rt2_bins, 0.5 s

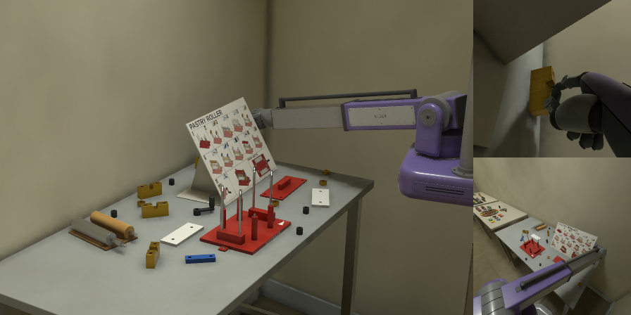R 915 -225 893, 63 -3 -78, 40 87 28, 0, tips 33 78 94, 29 107 117, 5 29 74, -8 26 69, -19 28 64. Base. Camera -102 2275 1800, 32 -89 -32, -94 -35 1

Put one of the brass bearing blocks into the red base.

0 127 120 127 117 131 122 255 128 128 128 127 129 127 128 128 128 128 128 128 128 128 128 128 128 128
